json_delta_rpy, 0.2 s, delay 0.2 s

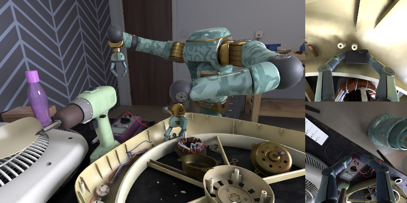R 399 -214 197, 0 0 -100, -94 33 1, 14, tips 0 -12 96, 0 12 97. L 418 139 26, -6 -24 -97, -99 15 2, 31, tips 0 21 97, 0 -22 97. Camera 787 506 323, -59 -75 -31, -77 63 -5

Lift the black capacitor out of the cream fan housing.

{"right": {"grip": 0.17}, "left": {"grip": 0.17, "thumb": {"thumb_x": 0.0, "thumb_y": -6.2, "thumb_z": -2.3}, "index": {"index_x": 0.0, "index_y": 7.2, "index_z": -3.3}}}
